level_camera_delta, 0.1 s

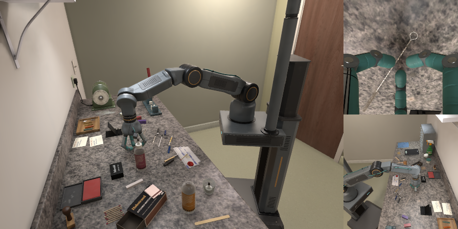R -203 541 805, 0 100 0, -99 0 15, 19, tips 0 -18 132, 15 9 133, -15 9 132. Camera 559, -2 42 91, 100 4 0

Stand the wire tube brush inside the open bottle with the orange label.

R499518499500501500499t500500500i501500500m500501500
